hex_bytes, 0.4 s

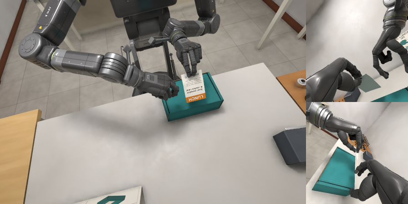R -20 505 310, 18 98 -1, 98 -18 -3, 46, tips 15 16 125, 23 78 125, 7 77 125, -10 40 66, -22 39 59. L 80 463 364, 23 58 -78, -21 81 54, 0, tips 15 -40 124, 24 -49 125, 7 -53 126, -10 -43 56, -22 -42 51. Base. Camera 1467, -11 87 48, 99 12 0

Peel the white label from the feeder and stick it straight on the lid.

8007F57FD80080080084F8008008008008008008008008008008008008008008008378E087F7B066C550FFF800800800800800800800800800800800800800800800800800800
